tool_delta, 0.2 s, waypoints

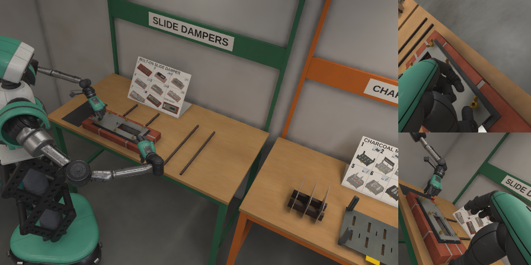R -205 1158 1165, -31 76 57, -35 -65 68, 96, tips 15 -8 124, 21 102 125, 4 103 125, -13 103 121, -27 98 105. L -519 1302 1569, 0 100 0, -73 0 69, 13, tips 17 -27 106, 17 -67 108, 6 -43 74, -10 -40 66, -21 -39 60. Base. Camera 1397, 5 66 75, 100 -8 0

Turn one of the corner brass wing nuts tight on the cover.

R500500499500499500501t500500500m500501500r500501501l499503498 L500500490500500499501t500500500i500500500m500500499r500500500l500500499 B500500500
